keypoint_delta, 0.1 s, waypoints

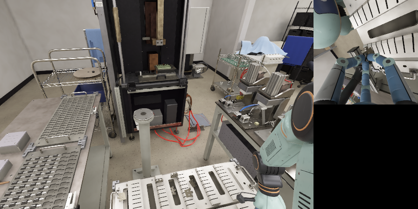R 396 664 199, 6 86 -51, 69 34 64, 7, tips 0 -11 146, 12 6 147, -9 5 147. Base. Camera 1550, 0 54 84, 100 0 0

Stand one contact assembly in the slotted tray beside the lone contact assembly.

R502524487515500501508493490t500504498i492496496m506497497 B501500500
